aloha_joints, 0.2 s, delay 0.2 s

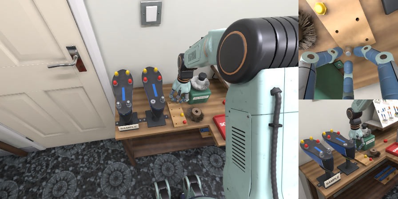R joints 4 27 97 1 45 -35, 493 -40 52, 0 -1 -100, 87 50 -1, 23, tips 0 -20 146, 18 9 147, -17 10 147. Torso joints 164. Base. Head -9 52. Camera 54 198 647, 61 -10 -79, -16 -99 0
[0.075, 0.474, 1.687, 0.011, 0.791, -0.606, 0.17, 0.000, -0.020, 0.146, 0.018, 0.009, 0.147, -0.017, 0.010, 0.147, 0.164, 0.000, 0.000, 0.000, -0.160, 0.907]

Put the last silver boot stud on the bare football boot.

[0.075, 0.509, 1.692, 0.011, 0.750, -0.606, 0.16, 0.000, -0.020, 0.147, 0.018, 0.009, 0.147, -0.017, 0.010, 0.147, 0.164, 0.000, 0.000, 0.000, -0.160, 0.907]
